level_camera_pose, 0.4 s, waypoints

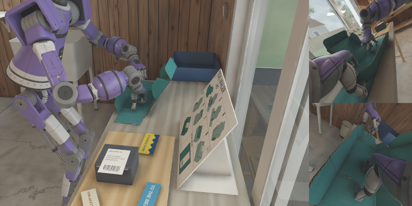R -82 645 1172, -3 99 -10, 34 10 94, 29, tips 16 16 107, 16 77 106, 6 43 74, -10 40 66. L -80 610 1391, 15 94 -32, -48 35 80, 30, tips 16 -16 107, 16 -78 108, 6 -44 74, -10 -40 66. Base. Camera 646, 0 47 88, 100 -1 0
R480661543497599490534510594029t500500500i500500500m500500500r500500500 L480653598515594468452535580030t500500500i500500500m500500500r500500500 B500500500

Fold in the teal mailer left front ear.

R479665542495599487533514593034t500500501i498509506 L485650586514594469463534586029t499500500i500501499m500500499
